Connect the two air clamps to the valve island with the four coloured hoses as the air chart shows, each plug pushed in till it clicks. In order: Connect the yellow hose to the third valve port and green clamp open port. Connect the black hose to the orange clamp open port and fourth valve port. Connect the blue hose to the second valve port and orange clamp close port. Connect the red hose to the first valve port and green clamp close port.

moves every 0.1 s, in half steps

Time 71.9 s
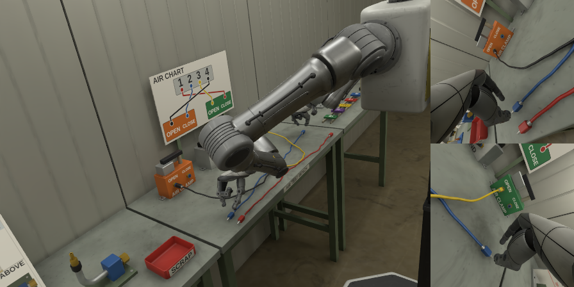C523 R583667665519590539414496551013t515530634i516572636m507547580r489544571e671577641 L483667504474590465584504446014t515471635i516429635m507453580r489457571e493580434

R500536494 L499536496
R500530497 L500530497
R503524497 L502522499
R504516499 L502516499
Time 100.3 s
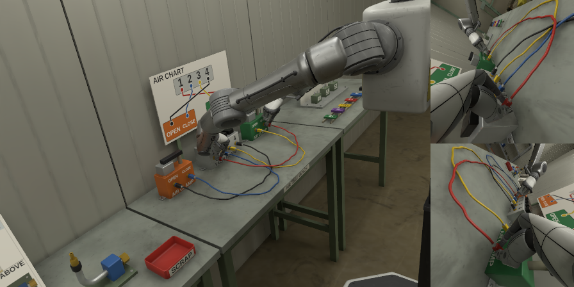C523 R542665682465591523437496423002t516537633i517561635m507549568r489547560e623588631 L475665600470591529436504423000t517461634i517437635m507451568r489454560e495578497

R484504506t504535483e459512474 L482502513t504465483
R487500506t504536483e474506485 L483502511t504464482
R490500506t504535483 Lt504464482
R490500506503502500500t504535483 Lt504464482i507535481
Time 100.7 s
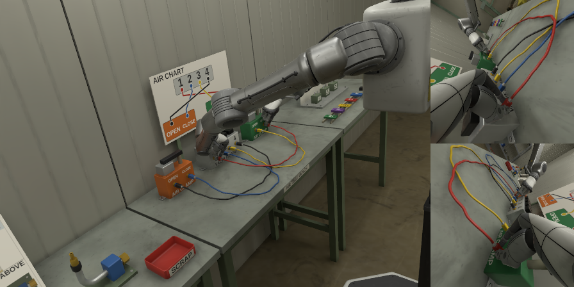C523 R541665682466591523437496423001t517538633i517562635m507549568r489547560e618589628 L474665601470591529436504423001t517461634i517437635m507451568r489454560e496579499

Rt504535483 Lt504464482
Rt504535483 Lt504464482
R500510500500502500500t504535483e511496509 L491502505t504464482
R505508493t504535483e537484529 L494500502t504464482
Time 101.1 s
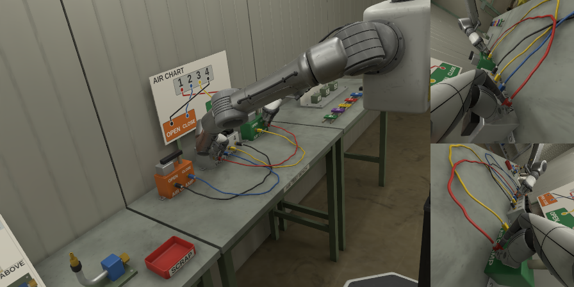C523 R542665682467591524436496423001t516538633i517562635m507549568r489547560e618588629 L474665601470591529436504423000t517461634i517436635m507451568r489454560e496579499

R505500493503500500500t504535483e550478534 L498498501t504464482
R506496492t504535483e541486523 L500498500t504464482
R508496491501498502500t504535483e523494512 L500498497t504464482
Rt504536483e504500502 Lt504464482
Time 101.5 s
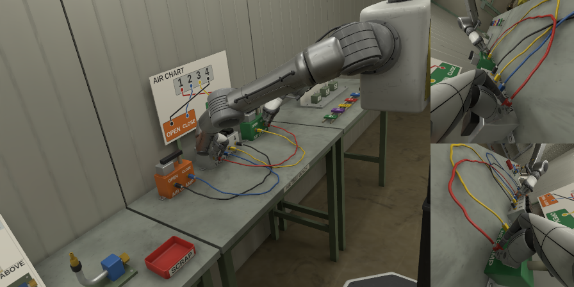C523 R542665682466591525436497423002t516537633i517561635m507549568r488547560e628584635 L474665601470591529437503423001t517461634i517437635m507451568r489454560e495578497

Rt504536483 Lt504464482
Rt504536483 Lt504464482
Rt504536483 Lt504464482
Rt502519493i504481492 Lt502481493i503519493
R506496492t500501500i500499500 L499496498t500499500i500501500
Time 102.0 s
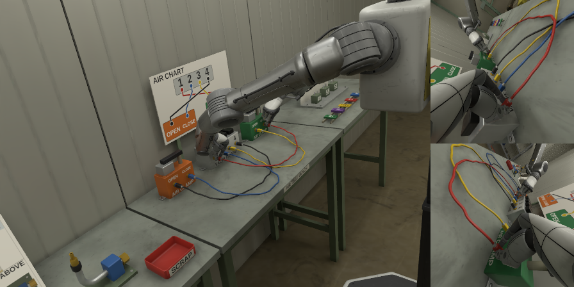C523 R542665682466591525436497423002t516537634i518562635m507549568r489547560e628584636 L474665601470591529436504423001t517461634i517436635m507451568r489454560e495577496

Rt500499500i499500500 Lt500501500i500499500
R505496493i499500500 L499496498
R503494495t500500499i499500499 L499496498t500500499i500500499
Ri500500499 Li500500499
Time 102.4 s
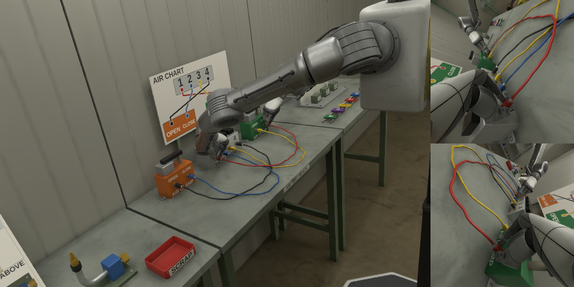C523 R542665682466591525436497423005t516535634i517564636m507549568r489547560e629583636 L474665601470591529437503423004t516463634i517434636m507451568r489454560e495577497

Rt499496499i499504499m500500501 Lt499504500i499496500m500500501r500500501
Rt499493500i499508500m500500502r500498505 Lt499508500i499492500m500499504r500502505
Rt499495501i499508500m500498507r500499505 Lt499508500m500501507r500503507
R503496495i500504501m500499505r500499506 Lt499504500i499498500m500504506r500503507
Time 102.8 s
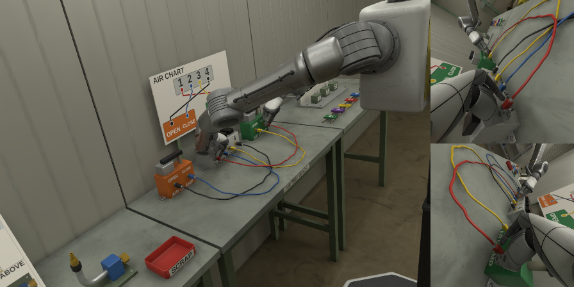C523 R542665681466591525436497423014t515529633i516571635m507548571r489545564e629583636 L474665601470591529437503423014t515470634i516427635m507451572r489456565e495577497

Rt500500501m499499507r501499506 Li500501500m500501506r500501506
Rt500501500i500499500m499500506 L502498496m500500505
Rm500500506r500499504
Rm500500502r500499502 Lr500500501
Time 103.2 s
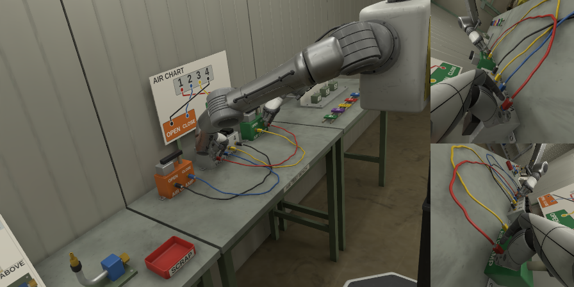C523 R542665681466591525436497423014t515529634i517572635m507547579r489544570e629583636 L474665601470591529437503423014t515471634i516428635m507453579r489457570e495577496

Rm500500501 Lm500500502
Rm500500501
R503494495t500497500i500503500 L502494496t500503500i500497500
R508482491t499494500i500506500 L506482492t499506500i500493500
R514466486500502500500t499491500i500509500 L512466487500498500500t499508500i500492500
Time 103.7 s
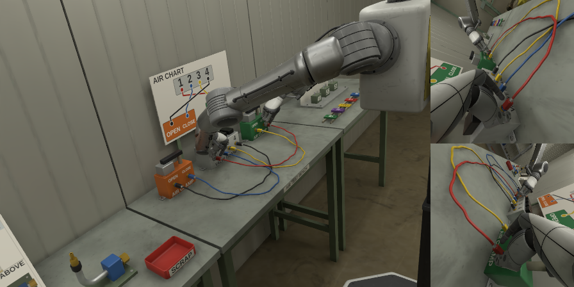C523 R543664681466591525436497423017t515527634i517574635m507547580r489543571e631582637 L474663600470591529437503423018t515474634i517425635m507453580r489457571e494576496

R523446478500506500500 L520448477500496500500
R532432470498510501500 L522436468500492500500
R546430458498520501500 L521438445500486500500
R558438448498530501500 L517446425500478500500
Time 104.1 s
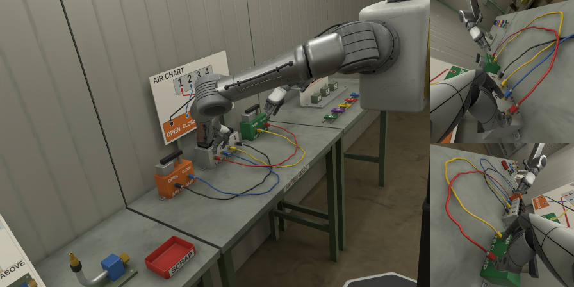C523 R549652676468591528430497429027t514521634i516581635m507547580r489543571e649569645 L478652594468591527442503419027t514479634i517419635m507453580r489457571e487562487

R560448444501536502500 L513458413500474500500
R554458446500536503500 L509466408500470500500
R548468451498532501500 L507472400500468500500
R546474458498530501500 L505472395500466500500
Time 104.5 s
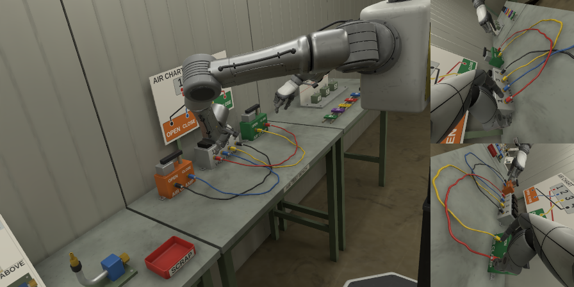C523 R561643666476590535414497449027t514520634i516581635m507547580r489543571e666554647 L480644575462590520460503408027t514479634i517419635m507453580r489457571e482546473

R540474463500526500500 L505472398500466500500
R535478467500524500500 L506474408498468501500
R531480471500520500500 L506478421498474501500
R526484475500516500500 L505482435498480501500
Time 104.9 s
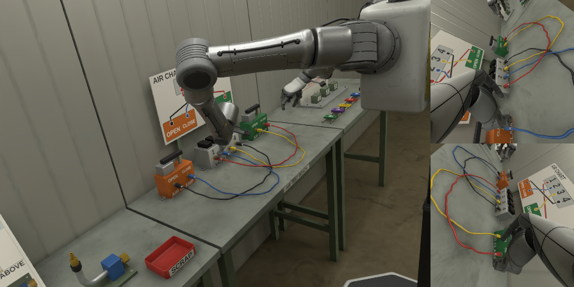C523 R569638659482590540406496465028t514520634i516581635m507547580r489543571e670541647 L481639555458590511482504402027t514479634i517419635m507453580r489457571e482536461

R518488482500512500500 L503486451498484501500
R512492487500510500500 L503490463500488500500
R509496492 L502494480500494500500
hold
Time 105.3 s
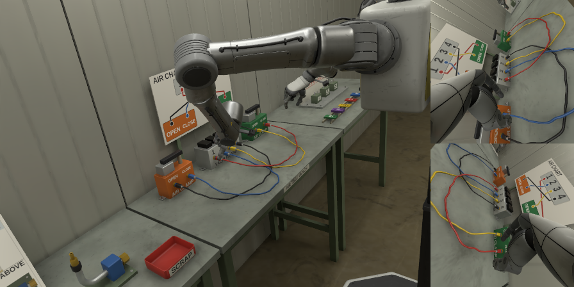C523 R572637657484590541404496472028t514520634i516581635m507547580r489543571e670536647 L481637547457590507491504401027t514479634i517419635m507453580r489457571e482533455

hold
hold
hold
R500496497
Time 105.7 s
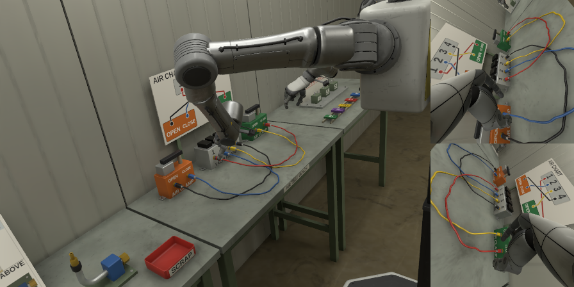C523 R572637657485590541404496472028t514520634i516581635m507547580r489543571e670536647 L481637547457590507491503400027t514479634i517419635m507453580r489457571e482533456

hold
hold
hold
hold
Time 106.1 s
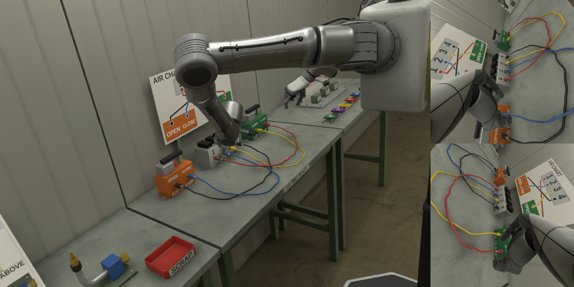C523 R572637657485590541404496472028t514520634i516581635m507547580r489543571e670536647 L481637547457590507491503400027t514479634i517419635m507453580r489457571e482533456

hold
hold
hold
hold
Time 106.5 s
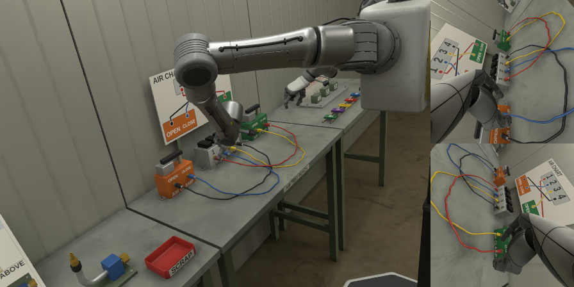C523 R572637657485590541404496472028t514520634i516581635m507547580r489543571e670536647 L481637547457590507491503400027t514479634i517419635m507453580r489457571e482533456

done
